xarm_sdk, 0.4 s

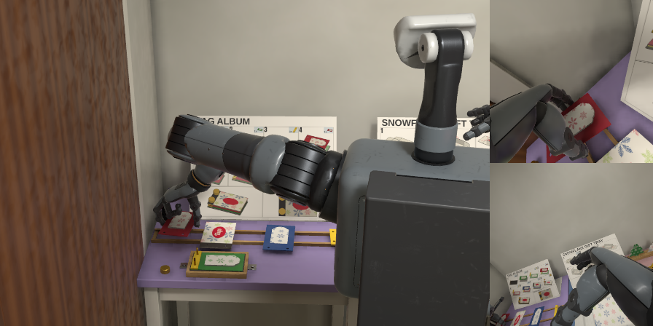R 490 -92 1212, 12 86 -50, 99 -15 -1, 96, tips 17 -13 122, 29 106 123, 6 107 125, -18 107 121. L 532 622 860, 1 2 -100, 4 -100 -2, 75, tips 16 -1 124, 28 -93 125, 6 -92 125, -13 -42 57. Base. Camera -1015 39 1787, 88 23 -42, 25 -97 -1
right.set_servo_cartesian([489.8, -92.0, 1212.5, -179.1, -59.8, 80.8])
right.set_gripper_position(850)
right.move_thumb(16.8, -12.7, 121.9)
right.move_index(29.1, 106.0, 123.5)
right.move_middle(5.6, 107.0, 124.6)
right.move_ring(-18.0, 106.8, 121.1)
left.set_servo_cartesian([531.7, 621.8, 859.6, -179.0, -0.4, 2.5])
left.set_gripper_position(668)
left.move_thumb(16.3, -0.6, 123.7)
left.move_index(27.8, -92.7, 125.0)
left.move_middle(5.6, -92.5, 124.6)
left.move_ring(-13.5, -42.2, 56.9)
base.move(0.0, 0.0, 0.0)

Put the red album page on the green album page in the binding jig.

right.set_servo_cartesian([489.5, -92.0, 1212.6, -179.2, -59.8, 80.8])
left.set_servo_cartesian([499.5, 579.1, 865.2, -179.1, -0.2, -23.7])
left.set_gripper_position(536)
left.move_thumb(16.7, -12.2, 124.6)
left.move_index(27.8, -88.6, 125.6)
left.move_middle(5.6, -85.5, 124.4)
left.move_ring(-13.4, -42.5, 56.4)
